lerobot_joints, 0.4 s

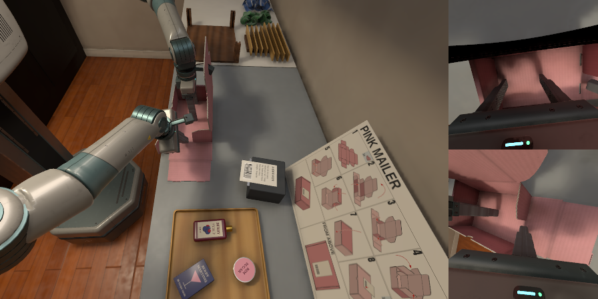R joints 74 44 -97 108 69 -46 67, 610 -120 28, 24 44 -86, 8 -90 -43, 0. L joints 80 19 -100 88 75 -74 71, 644 50 16, 10 0 -99, -2 -100 0, 88. Torso joints 722. Base. Camera 685 -613 660, 9 58 -81, 100 -6 6
{"right_j1.pos": 74.0, "right_j2.pos": 44.5, "right_j3.pos": -97.3, "right_j4.pos": 107.8, "right_j5.pos": 69.3, "right_j6.pos": -46.2, "right_j7.pos": 66.8, "right_grip.pos": 0, "left_j1.pos": 80.1, "left_j2.pos": 19.1, "left_j3.pos": -100.4, "left_j4.pos": 88.0, "left_j5.pos": 75.1, "left_j6.pos": -74.1, "left_j7.pos": 71.1, "left_grip.pos": 69, "t1.pos": 721.9, "forward.pos": 0.0, "left.pos": 0.0, "turn_left.pos": 0.0}

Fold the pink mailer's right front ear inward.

{"right_j1.pos": 74.6, "right_j2.pos": 55.7, "right_j3.pos": -97.7, "right_j4.pos": 111.2, "right_j5.pos": 83.9, "right_j6.pos": -49.1, "right_j7.pos": 54.4, "right_grip.pos": 0, "left_j1.pos": 79.4, "left_j2.pos": 19.0, "left_j3.pos": -100.8, "left_j4.pos": 87.5, "left_j5.pos": 74.4, "left_j6.pos": -73.5, "left_j7.pos": 71.1, "left_grip.pos": 69, "t1.pos": 722.2, "forward.pos": 0.0, "left.pos": 0.0, "turn_left.pos": 0.0}
